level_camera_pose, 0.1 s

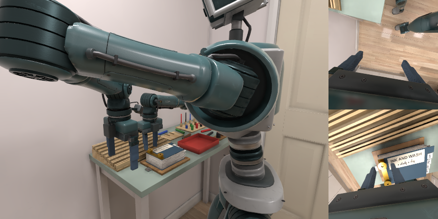R -66 360 827, 0 100 2, 74 -1 67, 42. L -128 271 534, 0 100 0, 70 0 -71, 110. Base. Camera 452, 0 23 97, 100 1 0
R484590457500600502574499567042 L468568383500600500570500429110 B500500500

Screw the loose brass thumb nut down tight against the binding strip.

R487581456500600502574499567042
